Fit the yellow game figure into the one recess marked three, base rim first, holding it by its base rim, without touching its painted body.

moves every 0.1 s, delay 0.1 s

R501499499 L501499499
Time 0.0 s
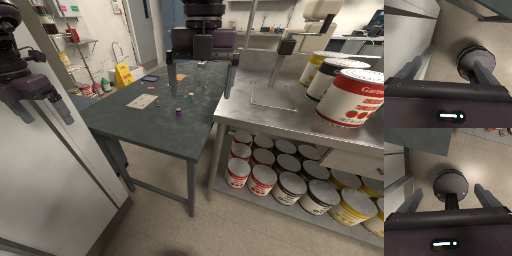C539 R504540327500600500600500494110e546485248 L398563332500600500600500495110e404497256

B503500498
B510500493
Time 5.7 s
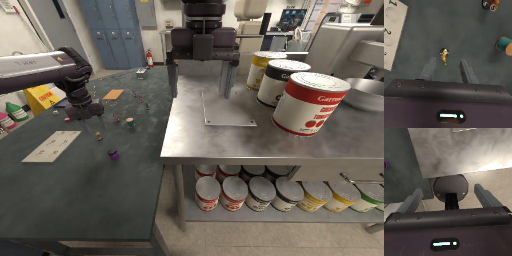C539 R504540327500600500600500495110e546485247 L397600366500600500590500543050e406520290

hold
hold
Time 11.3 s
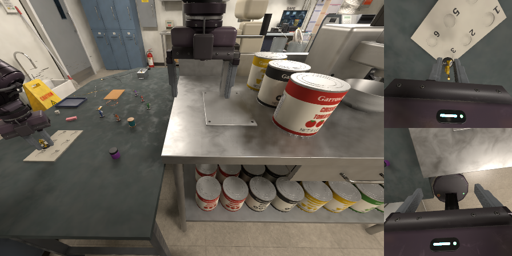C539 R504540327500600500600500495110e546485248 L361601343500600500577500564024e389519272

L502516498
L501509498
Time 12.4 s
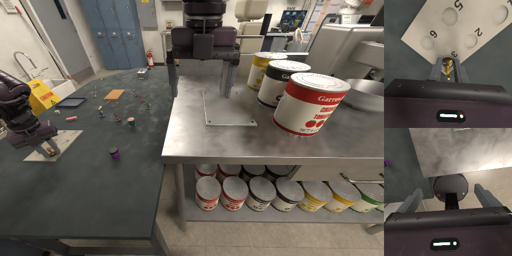C539 R504540327500600500600500495110e547485248 L362610342500600500577500564024e387523271

L501502498
hold
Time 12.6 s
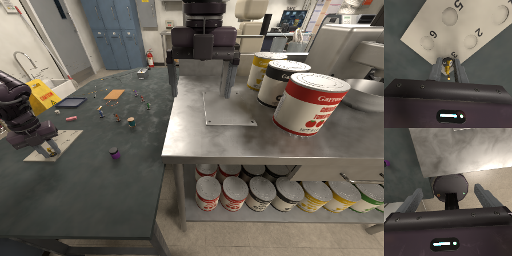C539 R504540327500600500600500495110e547485248 L362611342500600500577500564024e387523271

L501499499
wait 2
L501499499500500500504
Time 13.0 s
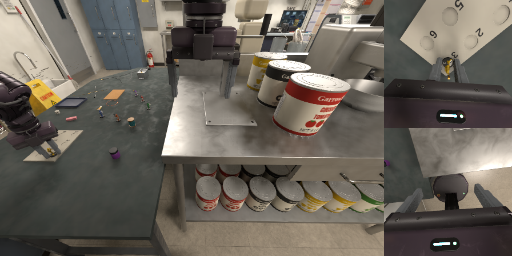C539 R504540327500600500600500495110e547485248 L362611342500600500577500564024e386523271

hold
L501498499
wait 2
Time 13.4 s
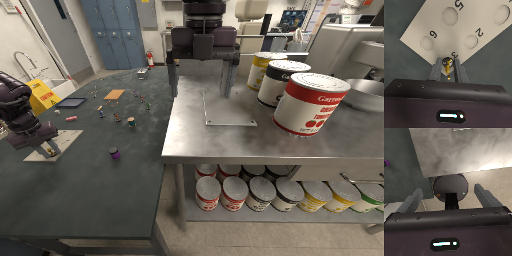C539 R504540327500600500600500495110e547485248 L362611342500600500577500564026e387523272

hold
L501499499500500500506
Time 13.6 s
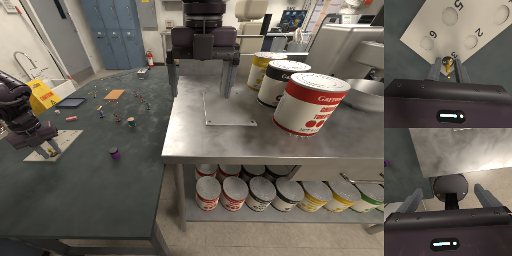C539 R504540327500600500600500495110e547485248 L362611342500600500577500564028e387523272

hold
hold
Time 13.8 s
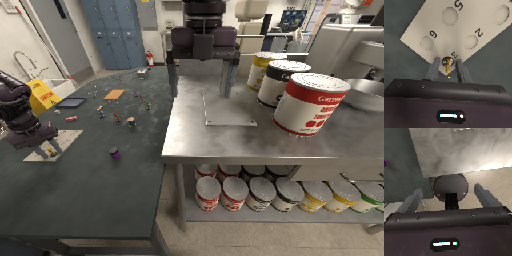C539 R504540327500600500600500495110e547485248 L362611342500600500577500564034e387523272

hold
L501496498500500500510
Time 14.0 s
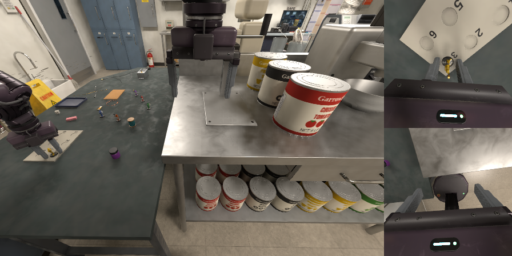C539 R504540327500600500600500495110e547485248 L362611342500600500577500564034e387523272

L501493498
L501486499
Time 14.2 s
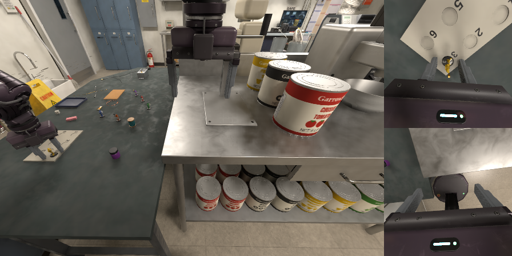C539 R504540327500600500600500495110e547485248 L362610342500600500577500564044e387523272

L501478499
L501467499
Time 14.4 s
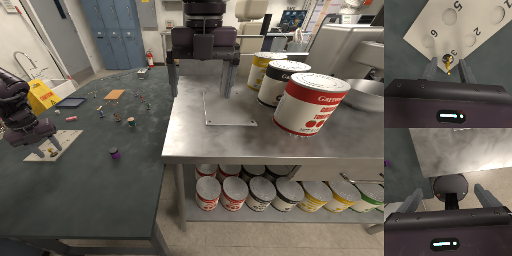C539 R504540327500600500600500495110e547485248 L362606342500600500577500564044e387522271

L501455499e519478505
L501452498e523476507
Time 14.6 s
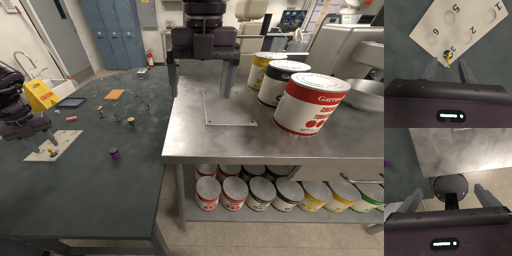C539 R504540327500600500600500495110e547485248 L362596342500600500577500564044e392516272

L501457499e522482508
L501471499e517489508
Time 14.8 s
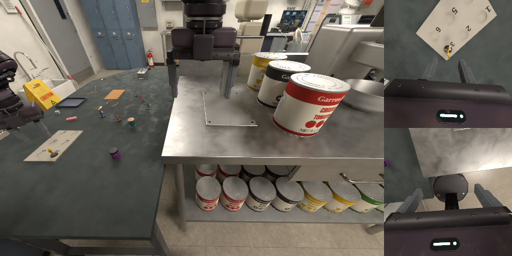C539 R504540327500600500600500495110e547485248 L362588342500600500577500564044e394513272

L501487499
hold
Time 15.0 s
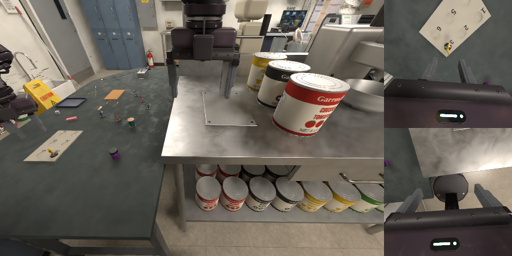C539 R504540327500600500600500494110e546485248 L362583342500600500577500564044e398510273

hold
hold
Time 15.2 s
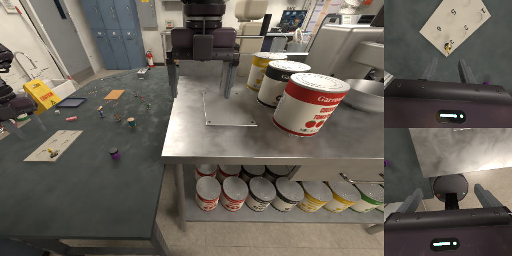C539 R504540327500600500600500495110e547485248 L362583342500600500577500564044e398510273

hold
hold
hold
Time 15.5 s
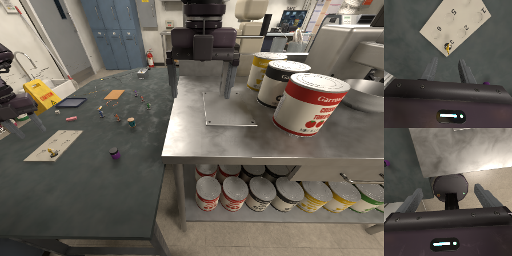C539 R504540327500600500600500495110e547485248 L362583342500600500577500564044e398510273

hold
hold
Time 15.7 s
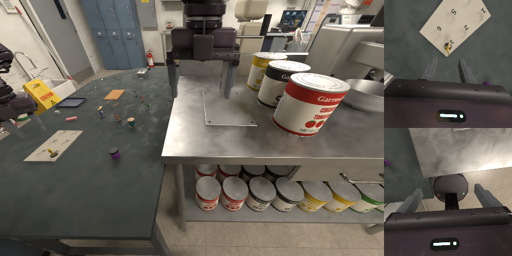C539 R504540327500600500600500495110e547485248 L362583342500600500577500564044e398510273

hold
hold
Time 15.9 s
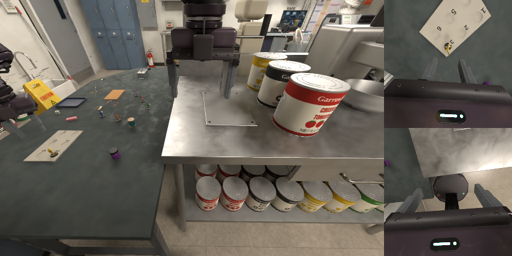C539 R504540327500600500600500495110e547485248 L362583342500600500577500564044e398510273

hold
hold
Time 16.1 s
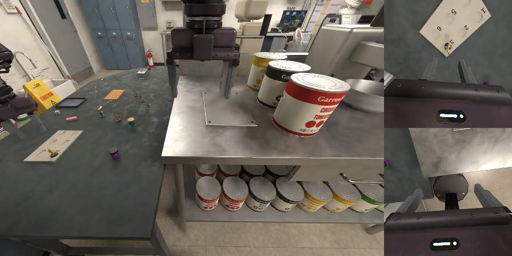C539 R504540327500600500600500495110e547485248 L362583342500600500577500564044e398510273

done
